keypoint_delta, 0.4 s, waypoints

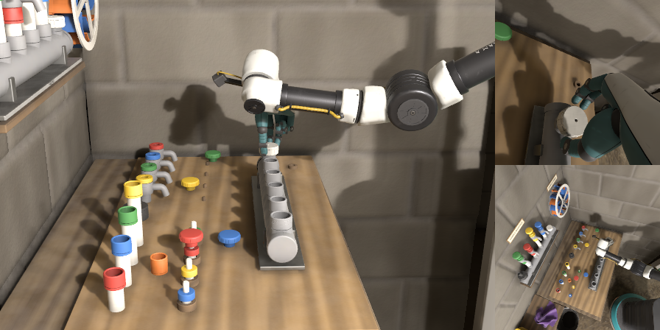R 49 441 1394, 0 100 0, 34 0 94, 51, tips 15 14 124, 24 80 125, 6 80 125, -10 41 64, -22 39 58. Base. Camera 552, 0 33 94, 100 0 0

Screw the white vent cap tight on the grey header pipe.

R500500500550500506451500496t500501500i500500500m500500500r500500501l501501501 B500500500
